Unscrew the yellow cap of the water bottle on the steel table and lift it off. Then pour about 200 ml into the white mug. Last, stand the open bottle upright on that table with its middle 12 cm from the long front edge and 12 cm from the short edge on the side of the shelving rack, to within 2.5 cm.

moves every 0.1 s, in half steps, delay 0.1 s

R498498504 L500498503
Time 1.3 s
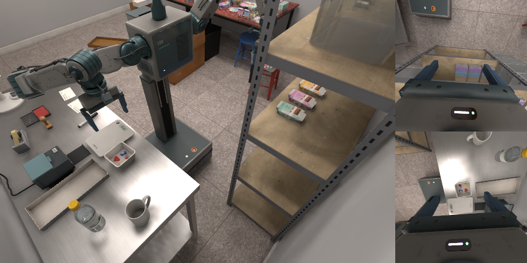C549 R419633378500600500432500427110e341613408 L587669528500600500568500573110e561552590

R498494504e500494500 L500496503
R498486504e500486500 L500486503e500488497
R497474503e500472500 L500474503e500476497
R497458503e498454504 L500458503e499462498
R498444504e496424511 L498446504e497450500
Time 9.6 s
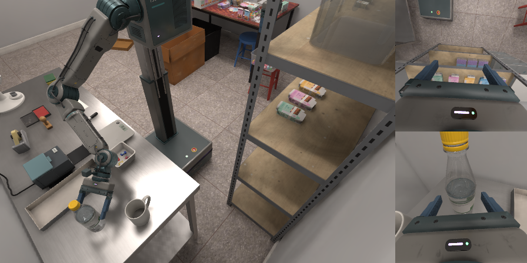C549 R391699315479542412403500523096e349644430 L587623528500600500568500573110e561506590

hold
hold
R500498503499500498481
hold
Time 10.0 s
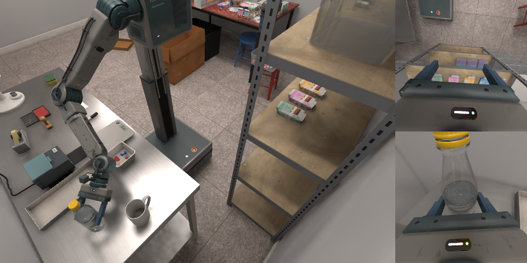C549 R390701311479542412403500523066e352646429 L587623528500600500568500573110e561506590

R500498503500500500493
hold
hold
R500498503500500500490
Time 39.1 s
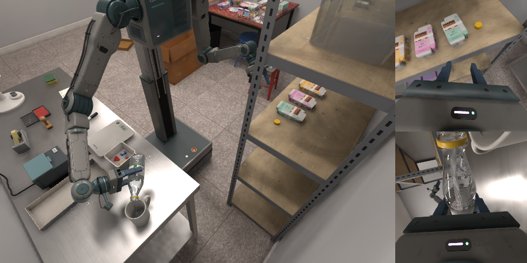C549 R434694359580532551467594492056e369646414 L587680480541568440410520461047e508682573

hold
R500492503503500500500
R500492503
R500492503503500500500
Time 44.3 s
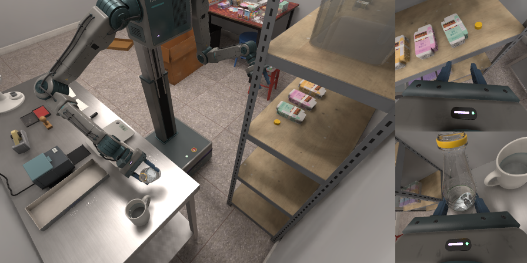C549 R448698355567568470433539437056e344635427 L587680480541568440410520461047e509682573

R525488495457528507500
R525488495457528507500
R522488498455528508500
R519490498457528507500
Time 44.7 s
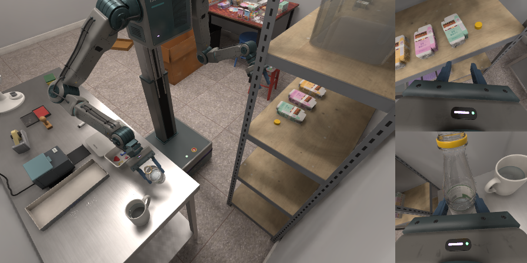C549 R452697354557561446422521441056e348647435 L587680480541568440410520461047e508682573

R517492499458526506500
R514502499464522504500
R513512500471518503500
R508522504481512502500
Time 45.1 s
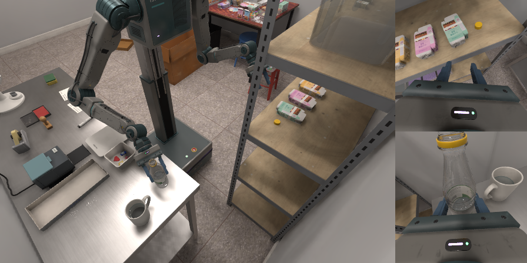C549 R456696353546548425413505450056e357661447 L587680480541568440410520461047e508682572

R504524505
R501518504
hold
hold
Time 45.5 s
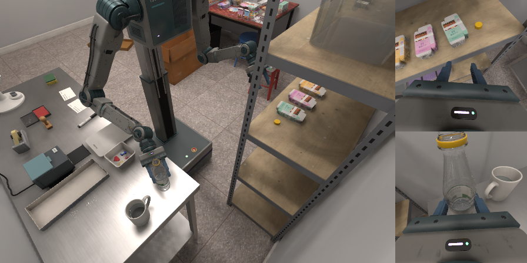C549 R457701354541542419411500455056e363667454 L587680480541568440410520461047e508682572

hold
hold
hold
R498498501500500500510
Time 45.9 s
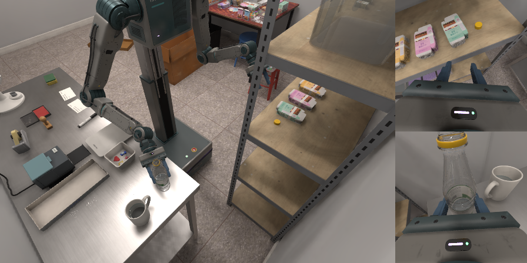C549 R457701354541542419411500455056e364667454 L587680481541568440410520461047e508682572

R498498501500500500506
hold
hold
R500498503500500500522
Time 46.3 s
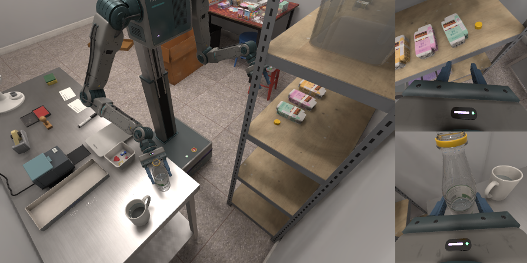C549 R457701354541542419411500455066e364667454 L587680481541568440410520461047e508682572

hold
hold
R500496503
hold
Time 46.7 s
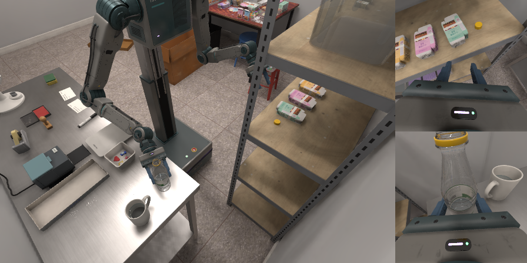C549 R457701354541542419411500455068e364667454 L587680481541568440410520461047e508682572

hold
R498494507
R491488518
R483480532
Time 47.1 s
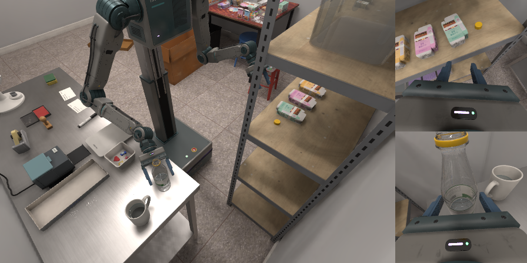C549 R457701354541542419411500455088e363667454 L587680480541568440410520461047e508682572

R472468551
R465454565503500500500
R465430571508500504500
R468408562514500507500
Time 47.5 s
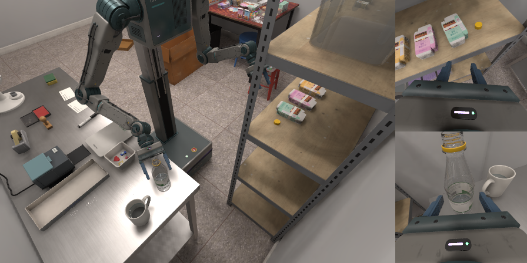C549 R453697360541543419411500455088e357663456 L587680480541568440410520461047e508682572

R477392548520500512500
R484384534526500512500
R491380523528500515500
R494384518530500517500
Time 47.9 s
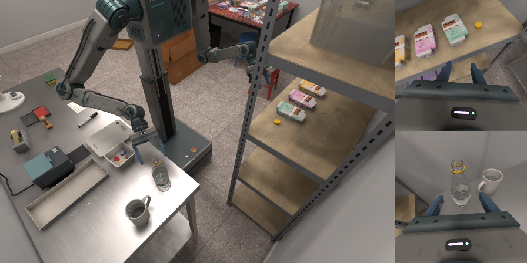C549 R448679369538554425411501455088e342643439 L587680481541568440410520461047e508682572

R494392515528500515500
R495406512524500514500
R496426511518500509500
R496448508511500507500
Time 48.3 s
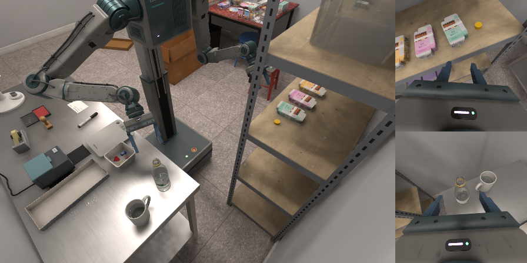C549 R448663371534567434411500455088e340615417 L587680480541568440410520461047e508682572

hold
R498486504
R500494503501500502500
hold
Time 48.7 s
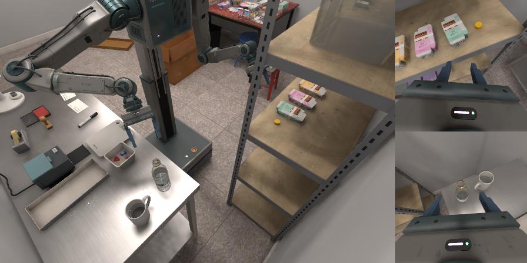C549 R447658372532570437411500455088e340607412 L587680481541568440410520461047e508682573

hold
hold
hold
hold
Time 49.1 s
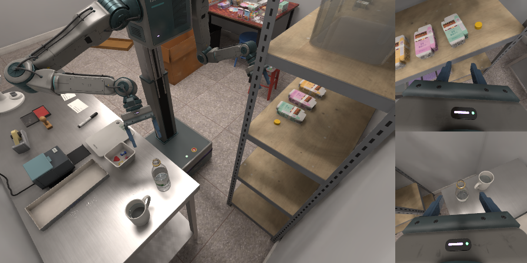C549 R448658372532571437411500455088e341608412 L587680480541568440410520461047e508682573

hold
hold
hold
hold
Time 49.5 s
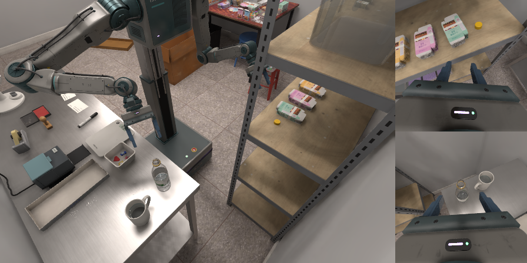C549 R448658372532571437411500455088e341608412 L587680481541568440410520461047e508682573

hold
hold
hold
hold
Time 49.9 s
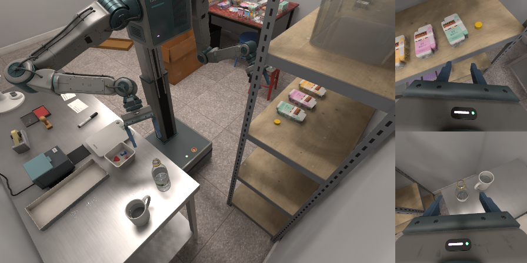C549 R448658372532571437411500455088e341608412 L587680480541568440410520461047e508682573

hold
hold
hold
hold
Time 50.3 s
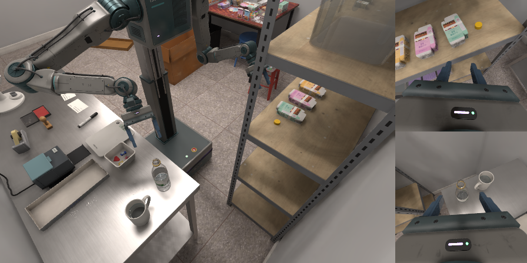C549 R448658372532571437411500455088e341608412 L587680480541568440410520461047e508682573

done
